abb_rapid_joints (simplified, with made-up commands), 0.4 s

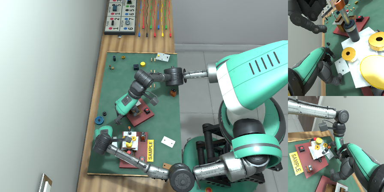R joints 84 6 -37 88 46 -101 19, 580 35 164, -3 3 -100, 83 57 0, 39, tips 15 10 115, 15 84 116, 6 43 74, -10 40 66, -21 39 60. L joints 92 18 -54 49 90 -85 -55, 666 85 44, 0 1 -100, -16 99 1, 40, tips 15 -9 117, 15 -85 117, 6 -43 75, -10 -40 66, -22 -39 59. Torso joints 161. Base. Camera 491 592 1157, 2 -57 -82, -100 -2 0
T_ROB_R: MoveAbsJ [84.0,5.9,-37.0,87.6,46.0,-100.6,18.6], v10, fine, tool0;
T_ROB_R: g_MoveTo 38.8;
T_ROB_R: Set_thumb [15.3,9.7,115.1];
T_ROB_R: Set_index [15.2,83.5,116.4];
T_ROB_R: Set_middle [6.3,43.4,74.0];
T_ROB_R: Set_ring [-10.2,40.4,66.4];
T_ROB_R: Set_little [-21.2,38.9,59.6];
T_ROB_L: MoveAbsJ [91.6,18.0,-53.7,48.7,89.6,-85.2,-55.4], v10, fine, tool0;
T_ROB_L: g_MoveTo 40.0;
T_ROB_L: Set_thumb [14.7,-9.3,116.5];
T_ROB_L: Set_index [15.2,-84.9,117.4];
T_ROB_L: Set_middle [6.2,-43.5,74.7];
T_ROB_L: Set_ring [-9.8,-40.1,66.4];
T_ROB_L: Set_little [-21.5,-39.3,59.5];
Set_torso [160.7];
Set_base [0.0,0.0,0.0];

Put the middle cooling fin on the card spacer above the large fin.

T_ROB_R: g_MoveTo 39.3;
T_ROB_R: Set_thumb [15.2,9.3,115.2];
T_ROB_R: Set_index [15.2,83.9,116.2];
T_ROB_R: Set_ring [-10.3,40.7,65.7];
T_ROB_R: Set_little [-20.9,38.8,59.7];
T_ROB_L: MoveAbsJ [89.2,18.6,-54.5,50.1,88.9,-82.9,-56.0], v60, fine, tool0;
T_ROB_L: g_MoveTo 39.8;
T_ROB_L: Set_thumb [14.0,-9.2,117.1];
T_ROB_L: Set_index [15.3,-85.1,117.4];
T_ROB_L: Set_middle [6.0,-43.5,74.1];
T_ROB_L: Set_ring [-9.8,-40.9,66.0];
T_ROB_L: Set_little [-21.4,-39.4,59.5];
